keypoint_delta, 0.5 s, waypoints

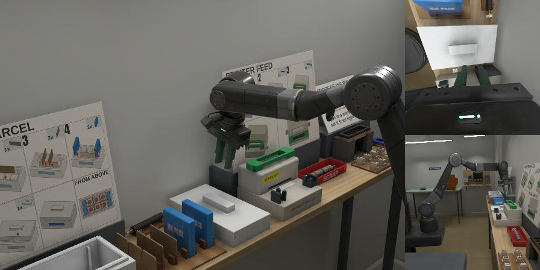R 53 608 1403, -14 98 15, -70 -21 68, 25. Camera 780, 0 35 94, 100 1 0

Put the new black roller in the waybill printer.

R372525451492501505492498503
